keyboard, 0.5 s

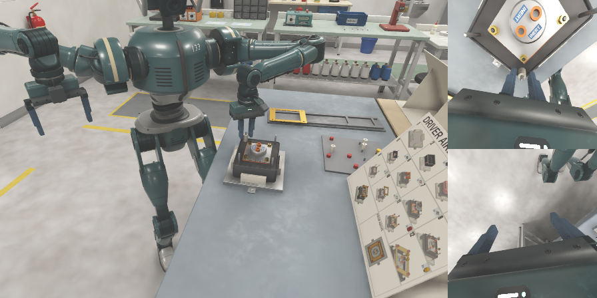R -424 369 671, 0 100 0, 79 0 62, 110. L 81 510 857, 1 100 -1, -95 0 -30, 25. Base. Camera 604, 0 56 83, 100 -1 0

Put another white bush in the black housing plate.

L> d30 r42 w5 q6
